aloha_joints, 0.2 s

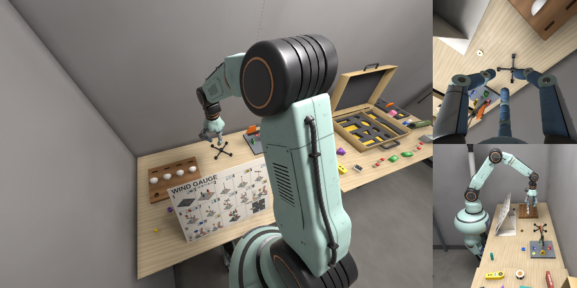R joints -10 28 96 -7 54 1, 494 61 220, -5 -10 -99, 97 22 -7, 38, tips 0 -27 147, 23 14 146, -23 13 147. Torso joints 305. Base. Camera 43 189 771, 60 -17 -78, -27 -96 0
[-0.166, 0.490, 1.684, -0.127, 0.937, 0.022, 0.27, 0.000, -0.027, 0.147, 0.023, 0.014, 0.146, -0.023, 0.013, 0.147, 0.305, 0.000, 0.000, 0.000]

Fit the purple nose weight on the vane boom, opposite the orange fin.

[-0.293, 0.505, 1.712, -0.159, 0.913, 0.112, 0.26, 0.000, -0.027, 0.147, 0.023, 0.014, 0.147, -0.023, 0.013, 0.146, 0.305, 0.000, 0.000, 0.000]
